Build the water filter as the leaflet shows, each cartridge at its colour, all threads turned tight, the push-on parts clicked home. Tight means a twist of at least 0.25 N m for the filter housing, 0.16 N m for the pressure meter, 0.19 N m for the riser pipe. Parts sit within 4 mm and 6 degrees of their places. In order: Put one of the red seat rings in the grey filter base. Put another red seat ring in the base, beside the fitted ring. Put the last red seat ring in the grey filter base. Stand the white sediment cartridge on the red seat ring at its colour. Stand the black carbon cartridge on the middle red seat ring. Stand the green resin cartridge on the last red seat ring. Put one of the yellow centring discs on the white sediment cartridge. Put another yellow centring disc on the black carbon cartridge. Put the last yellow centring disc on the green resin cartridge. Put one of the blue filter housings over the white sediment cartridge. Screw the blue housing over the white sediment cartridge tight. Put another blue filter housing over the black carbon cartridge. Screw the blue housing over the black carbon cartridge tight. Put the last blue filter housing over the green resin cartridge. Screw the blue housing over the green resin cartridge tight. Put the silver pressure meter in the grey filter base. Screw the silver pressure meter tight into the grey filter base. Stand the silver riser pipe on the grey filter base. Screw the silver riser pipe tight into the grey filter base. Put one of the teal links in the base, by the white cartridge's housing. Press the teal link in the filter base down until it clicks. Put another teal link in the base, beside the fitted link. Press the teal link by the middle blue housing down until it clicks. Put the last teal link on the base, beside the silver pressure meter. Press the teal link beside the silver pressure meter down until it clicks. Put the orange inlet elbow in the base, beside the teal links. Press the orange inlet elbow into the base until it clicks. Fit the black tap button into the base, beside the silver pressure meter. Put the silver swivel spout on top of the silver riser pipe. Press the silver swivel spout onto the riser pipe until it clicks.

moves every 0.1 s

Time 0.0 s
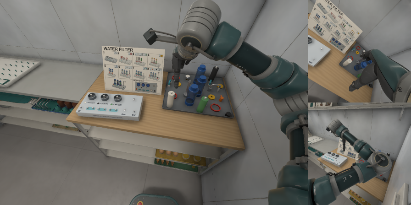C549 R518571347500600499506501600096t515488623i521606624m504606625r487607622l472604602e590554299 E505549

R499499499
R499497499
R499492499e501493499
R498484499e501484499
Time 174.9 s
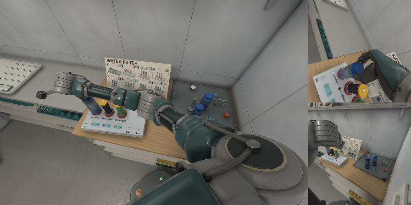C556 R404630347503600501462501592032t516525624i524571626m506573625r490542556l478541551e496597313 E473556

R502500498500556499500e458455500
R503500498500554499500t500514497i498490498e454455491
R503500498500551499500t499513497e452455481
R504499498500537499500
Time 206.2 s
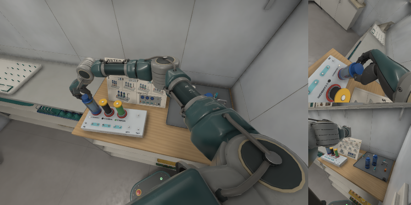C556 R404632348500600501401500517033t515521624i524569625m506570625r490540561l479540555e508572332 E473556

R499499499500543500500r500500497l500500498e499519494
R499499499500546500500t502515497i499493498m500492498l500500498
R499499499500550500500t502517496i499491498m499491497r500501497l500501498
R499499499501552501500l500501498e471502488
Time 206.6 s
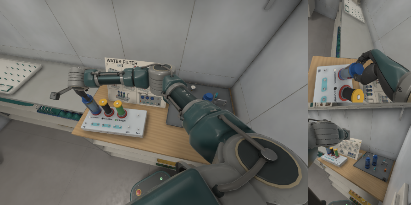C556 R404632348501600500425501566033t514521624i524569625m506570625r490540558l479540553e506578329 E473556

R499499500501553500500
R499499500501553500500m500491497r500501499l500501499
R500499499500554500500e451492475
R500499498500543500500
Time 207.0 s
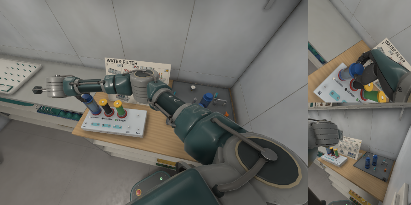C555 R404632348499600500488500599033t514521624i524568625m506570625r490541557l478541551e491578322 E473556

R500498498500523499500i498493498r499501499
R500498498500507499500
hold
hold
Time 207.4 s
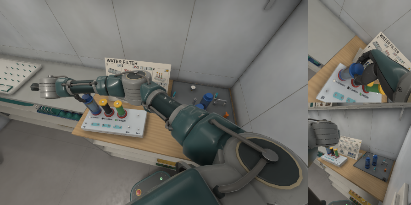C556 R404632348500600500509500600033t513521624i523569625m506570625r490542556l478541551e486576318 E473556

hold
hold
Rt504517496i499492498r500501500
R500497498
hold
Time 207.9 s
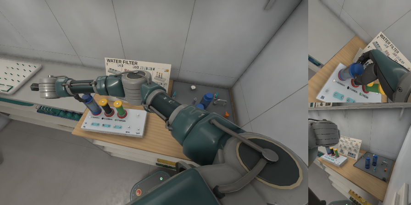C556 R404632348500600500509500600033t514522624i524569625m506570625r490543556l478541551e486576318 E473556

hold
Rt502509499i500496499m500495499
Rt499500500i499500500m500499500
Rt500499500i500501500m500501500
R500498499500497500500t500498500i500501500m500501500e501496502
R500499499500480500500t500498500i500502500m500502500e516497513
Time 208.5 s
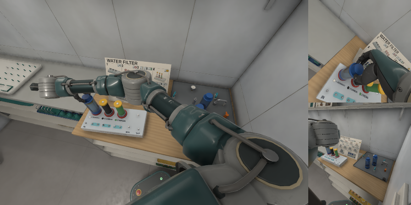C556 R404632348500600500508500600037t514520624i524571626m506572626r490543556l478541551e486576318 E473556

R500499499500461500500t500497500i500502500m500502499
R501500499500450500500t501494500i500508500m500508499r500498503l500499501
R502500499500447500500t501496500m500507499r500497504l501498505e541495523
R501501499500447500500m500504500r500498506
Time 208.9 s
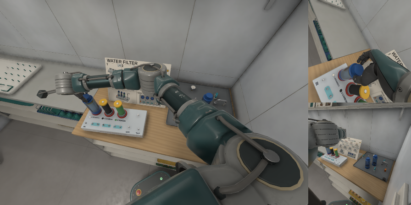C556 R403632348501600500449500586048t514515624i524578626m506579625r490541559l478540553e500575327 E473556

R501500498500448500500l500499503
R500500498500452500500l500500502e519494509
R500499499500457500500r500500502l500500502
R500499499499460500500r500500502
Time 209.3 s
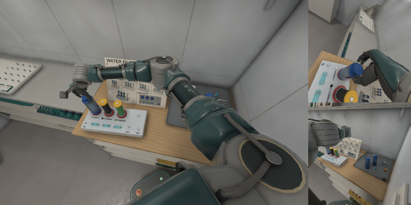C556 R403631348501600501407500536050t515514624i524579626m506579625r490540563l478539557e508572332 E473556

R501500498499461500500r500500502l501500502
R501501498499461500500r500500502
R501501498500460500500
R500500498500458500500r500500501l500500501
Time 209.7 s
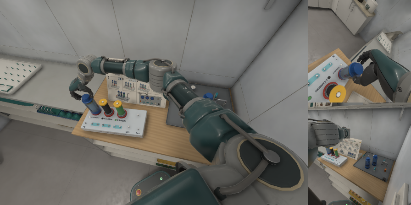C556 R404631348501600500401501483050t515514624i524579626m506579625r490540565l479539559e505575330 E473556

R500500497500461500500
R500499497500475501500
hold
hold
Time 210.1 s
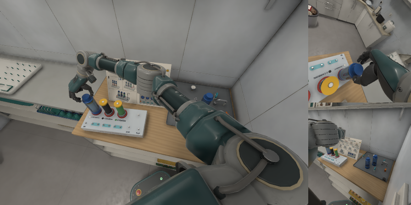C556 R404631347499600500414499449050t515514624i524579626m506579625r490540566l479539560e496575325 E473556

hold
R500500498
hold
hold
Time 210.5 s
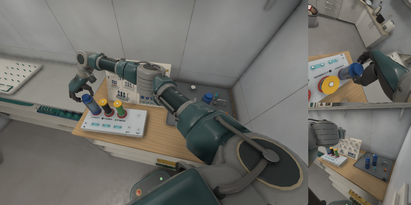C556 R404631347499600500414499449050t515514624i524579626m506579625r490540566l479539560e496575325 E473556

R500501498
R500501498
hold
hold
Rt500504500i500496500m501496500
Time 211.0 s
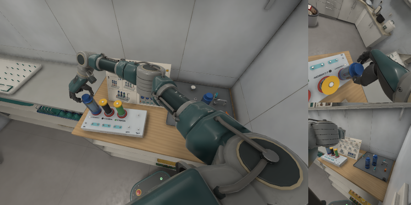C556 R404632347499600500414500449050t515514624i524579626m506579625r490540566l479539560e496575325 E473556

R500500498t500510500i500490500m501490500
Rt500512500i500487500m500488500
Rt500504500i500498500m500496500
Rt501503499i500501499m500501499l500500499
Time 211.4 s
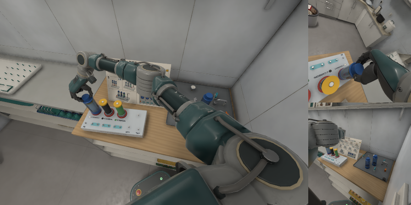C556 R404632347499600500414500449035t515520625i524570626m506571626r490540566l479539560e495575325 E473556

R500500498500503499500t501510498i499498499m500498498r500500497l500500497
R500500498500517500500t502516496i499494498m500495497l501500497e517500509
R499499498500533500500r500500497
R499499499501541501500t502518496i499492498m500493498r500500497l501501498
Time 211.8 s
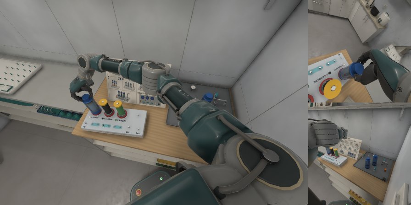C556 R404632347501600500405501469034t514522624i524571625m507571624r490540563l479539557e502575328 E473556

R498499498500541501500t502516497l501501498
R498498498500539501500r500500497l500500498
R498498499500539501500r500500497l500500498e506493504
R498498499500539501500i499493499l500500498
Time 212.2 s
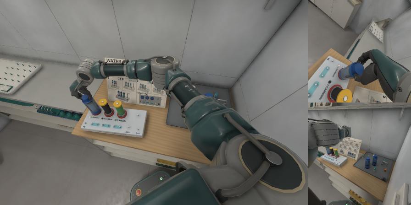C556 R404632347500600500403500523033t514522624i524569625m507570624r490540560l479540554e509572332 E473556

R499498499500541501500t503517496r500501497l500501498
R498498499500546500500
R498498499500551500500
R498498499500554500500m499493498r500501499l500501499
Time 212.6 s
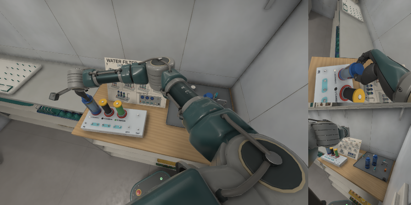C556 R403632348500600500434500575033t513522624i524569625m507570625r490541557l478541552e503573329 E473556

R499498499501554500500e459503479
R499498499501554500500
R499498499501547499500t505517496r500501499
R499498498500529499500
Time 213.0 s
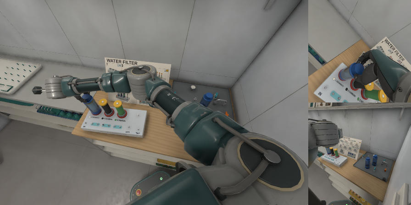C556 R403633348500600500498500600033t513522624i523569625m506571625r490542556l478542551e488574321 E473556

R500498498500512499500
hold
hold
R500499498500500500500
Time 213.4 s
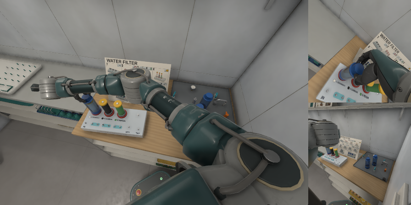C556 R403633348500600500509500600033t513522624i523570625m506571625r490542556l478542551e485575318 E473556

hold
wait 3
Rt503508499i500496499m500496499
R499498498t500499500i500499500m500499500
Ri500501500m500501500
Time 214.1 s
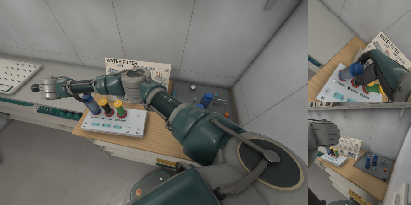C556 R403632348500600501508499600034t513521624i524570625m506571625r490542556l478542551e485575319 E473556

R499498498499497499500t500499500i500502500m500502500
R500499498499480499500t501499500i500503500m500502500
R501500499500461499500t500497500i500503500m500502500
R502501499500450499500t501494500i500507500m500506499r500500503l500499501e543496526
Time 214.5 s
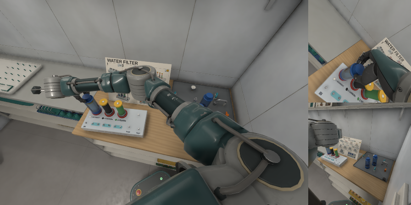C555 R403632348500600500483500598039t513519624i524573625m506574625r490542556l478542551e492575323 E473556

R502500499499448500500m500506500r500499504l501498505
R501500499499447500500r500498508l500499504
R501500499500448500500t501499500m501501500l500499503
R501500498500452500500l500500502e520493509
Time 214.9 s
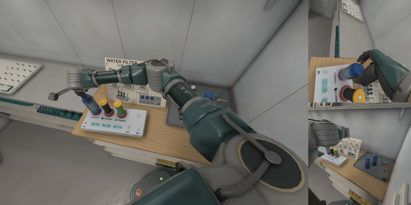C556 R403632348501600500422500562050t514514624i524579625m506580625r490540563l478540555e506573330 E473556

R500499498500457500500r500500502
R500499499499461500500r500500502l500500502
R500500499499462500500
R501500499499462500500l500500502
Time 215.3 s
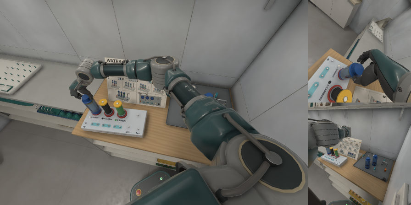C556 R403632348501600500401501511050t515514624i524579625m507579625r490540566l478540558e508572331 E473556

R501501498500461500500l501499502
R501501498500459500500
R501501497500460500500
R500499497500474500500
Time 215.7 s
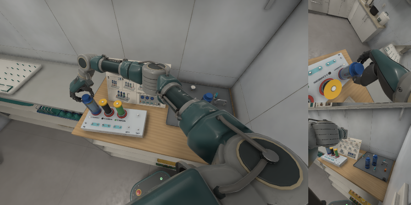C556 R404633347500600500410500457050t515514624i524579625m507579625r490540566l479539560e498575326 E473556

hold
R501499499501498500500
hold
hold
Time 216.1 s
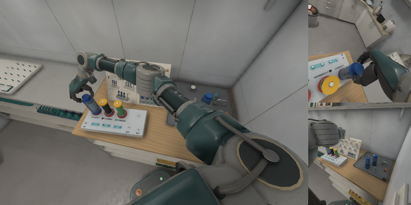C556 R404632347499600500414500449050t515514624i524579625m507579625r490540566l479539560e495575325 E473556

hold
hold
hold
R501499499
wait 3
R501498498t500503500i500497500m500497500
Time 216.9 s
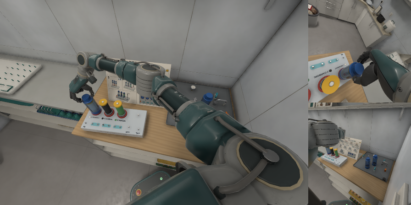C556 R404632348500600500414500449050t515514624i524579625m507579625r490540566l479539560e495575325 E473556

R501497498t500509500i500491500m500491500
Rt500512500i500488500m500488500
R500499499500501500500t500511500i500492500m500489500
Rt500499500i500499500m499500500
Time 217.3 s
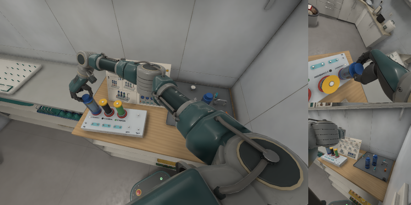C556 R404632348500600500414500449035t515521625i524570626m507571626r490540566l479539560e496575325 E473556

Rt501511497i499494498m499495497r500500499l500501499
Rt502525492i498488496m499489495r500500497l500500497
Rt503533489i498483495m500484494l501500497
R500499498r500500497l501500497
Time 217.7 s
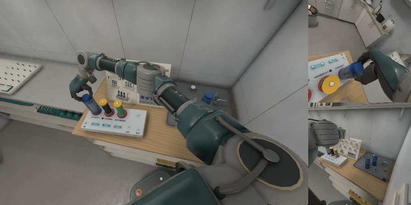C556 R404632348500600500414500450032t515523624i524570625m506571625r490540564l479539557e496575325 E473556

R500499498500502500500t503532489i498482495m499483494r500500497l501501497
R500499498500509500500
R500499498500517500500r500500497l500500498e517499509
R500499499500521500500r500500497l500500498
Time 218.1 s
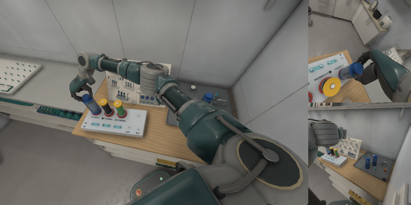C556 R404632348500600500408500460032t514523624i524569625m506570625r491540561l479540554e500575327 E473556

R499499499500522501500
R499499499500523501500m500484494r499501498l500501498
R499499499501523501500
R499499500501523500500
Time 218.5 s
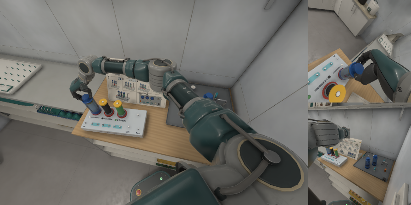C556 R404632348500600500401500490032t514523624i525569625m506570625r490541558l479541552e506573331 E473556

R499499500500523500500t505533488r500501499l500501499
R499499500500523500500e503491503
R499499500500523501500
R499499501500523501500t509533488r500501499
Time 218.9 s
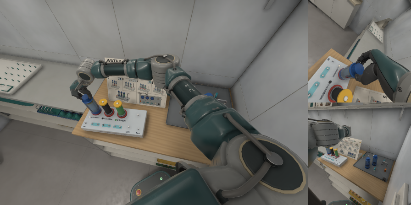C555 R404632348500600500402500520031t510523624i525567625m507571625r490541557l478541551e509571332 E473556

R499498501500522500500
R499498502501518500500t513533489i496486496r500501499e495494500
R499498502501513500500t515533489r500501499
R500500499500495500500t517534488
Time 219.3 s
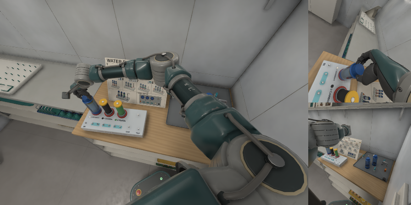C555 R403632347499600500409499542031t506523623i525566625m507571625r490542556l478542551e508569333 E473556

Rt519535488
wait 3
Rt510520495i498492497m499491497
Rt501502500i500499500m500499500
Rt500499500i500501500m500501500
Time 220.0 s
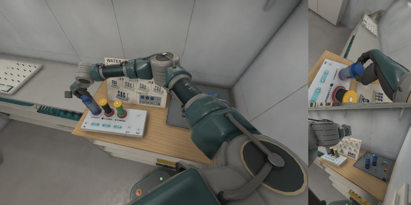C555 R404632347500600500406500534033t508522624i525568625m506571625r490543556l478542551e509569333 E473556

R500499499t501499500i500502500m500501500
R500495499t501499500i499502500m500502500
R500489499t501498500i500502500m500502500
R501483499500499500500t503493500i499509500m500507500r500498502l500499502
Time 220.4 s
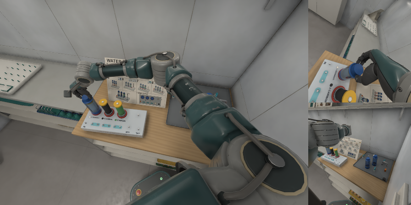C556 R404631347500600500406500535038t508519624i524571625m506574625r490543556l478542551e509568333 E473556

R505480499500497500500t505492500i499511500m500509500r500498506l500498505
R514478502500493500500t505495500i499508500m500506500r500500505l500499504
R525477505500489500500m500501500r500499503
R538483510500484499500t502500501m500499500r500500502l500500502
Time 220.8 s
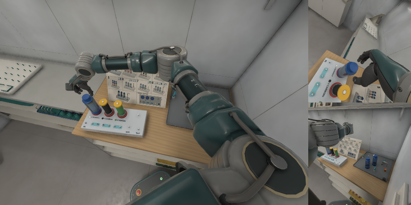C556 R409622349500600500404500526053t513513624i524580625m506581625r490541561l478540555e516565335 E473556

R547491512500481499500
R552500513500478499500t501501500r500500502
R552504511500477500500r500500502l500500502
R553507506499476499500
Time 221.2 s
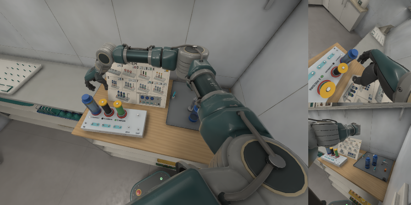C556 R428621354500600501400500498052t515514624i523580625m506580625r490541563l478540557e532566337 E473556

R553508501499477499500r500500502
R553508496500478499500l501500501
R553508493500481499500r500499502l501499501e538504494
R551508491500485499500e537502493
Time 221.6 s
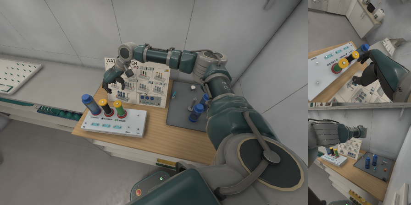C556 R450624355500600501405500468052t515514624i523580625m506580625r490540565l479539559e548570335 E473556

R546508492499490499500e535503491
R535508493499495499500e527503492
R522506495e518501494
R510504497
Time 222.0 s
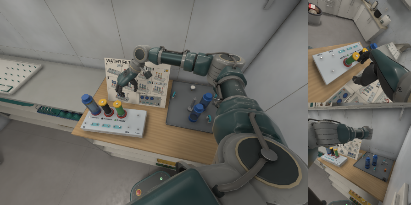C556 R464627353500600500408500460052t515514624i523580625m506580625r490540566l479539559e559570333 E473556

R502501498500500500500
hold
hold
hold
Re499506499
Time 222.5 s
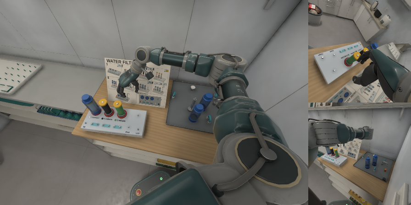C556 R465627353500600500408500460052t515514624i523580625m506580625r490540566l479539559e560571332 E473556

Re498518496
Re496526494
Re495529492
Re493529492
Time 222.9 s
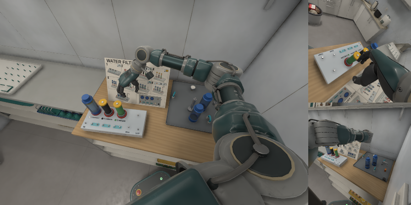C556 R465627353500600500408500460052t515514624i523580625m506580625r490540566l479539559e559579330 E473556

Re492530490
Re489531490
Re487530489
Re485530488
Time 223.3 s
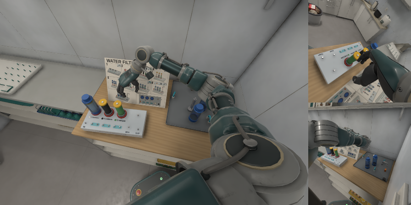C556 R465627353500600500408500460052t515514624i523580625m506580625r490540566l479539559e556591326 E473556

Re482529487
Re480529486
Re477527486
R499500498e475526485
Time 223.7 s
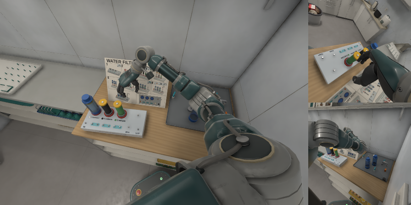C556 R465627353499600500408499460052t515514624i523580625m506580625r490540566l479539559e549603320 E473556

Re472524485
R499500498500499499500e474520486
R500500498e483511492
hold
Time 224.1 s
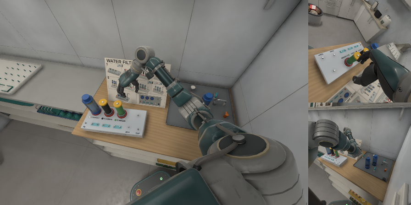C556 R465627353500600500409500459052t515514624i523580625m506580625r490540566l479539559e540611314 E473556

hold
hold
hold
R501495498
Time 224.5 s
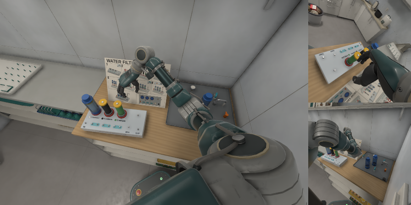C556 R465627353500600500409500459052t515514624i523580625m506580625r490540566l479539559e539611314 E473556

R505493498500501500500
R517494499500504500500
R531498499500507500500
R545501498500511500500
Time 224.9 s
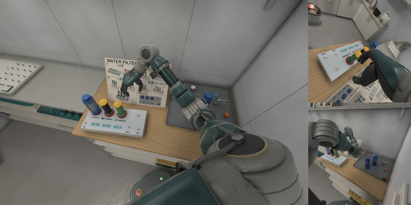C556 R470625353500600500407500462052t515514624i523580625m506580625r490540566l479539559e545611313 E473556

R552503498500515500500
R555504498500518500500
R555505498500519499500e544506472
R554505497500520499500e541505468
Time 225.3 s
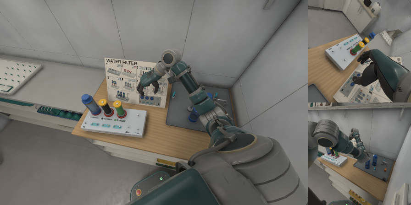C556 R493627353500600500401500486052t515514624i523580625m506580625r490540566l479539559e563614304 E473556

R554506496500521499500e540504465
R554505495500522500500e538502462
R555506493500522500500e534502460
R555505491500522499500e529502458
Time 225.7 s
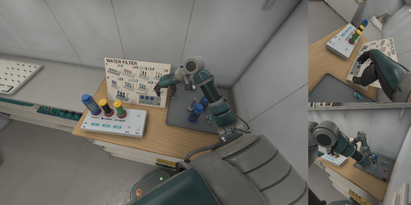C555 R515629352500600500401500517052t515514624i523580625m506580625r490540566l479539559e578615289 E473556

R554506489500521499500
R553506488500520499500
R553506487500519500500
R553506487500518499500
